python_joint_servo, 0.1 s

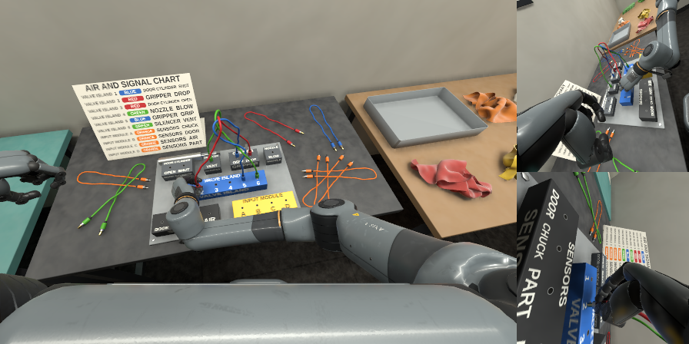R joints 42 -2 -91 74 -19 -69 42, 454 213 91, 60 -31 -73, 53 84 8, 3, tips 17 36 123, 24 52 124, 6 59 125, -13 50 121. L joints 91 144 -106 127 127 -53 -56, 332 474 308, 0 1 -100, -76 65 1, 10, tips 17 -28 108, 26 -65 110, 6 -44 74, -13 -40 67. Torso joints 773. Base. Head 0 57. Camera 119 0 715, 54 0 -84, 0 -100 0
right.servo_j([0.731, -0.039, -1.588, 1.285, -0.333, -1.208, 0.740])
right.gripper.move(0.003)
right.move_thumb(0.017, 0.036, 0.123)
right.move_index(0.024, 0.052, 0.124)
right.move_middle(0.006, 0.059, 0.125)
right.move_ring(-0.013, 0.050, 0.121)
left.servo_j([1.585, 2.516, -1.856, 2.223, 2.225, -0.926, -0.974])
left.gripper.move(0.010)
left.move_thumb(0.017, -0.028, 0.108)
left.move_index(0.026, -0.065, 0.110)
left.move_middle(0.006, -0.044, 0.074)
left.move_ring(-0.013, -0.040, 0.067)
torso.move(0.773)
base.move(0.000, 0.000, 0.000)
head.move(-0.001, 0.999)

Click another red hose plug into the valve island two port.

right.servo_j([0.730, -0.029, -1.584, 1.288, -0.330, -1.194, 0.744])
right.gripper.move(0.000)
right.move_thumb(0.022, 0.068, 0.106)
right.move_index(0.023, 0.036, 0.116)
right.move_middle(0.006, 0.040, 0.115)
left.servo_j([1.585, 2.513, -1.856, 2.221, 2.225, -0.925, -0.973])
left.move_index(0.025, -0.065, 0.109)
left.move_ring(-0.013, -0.041, 0.067)
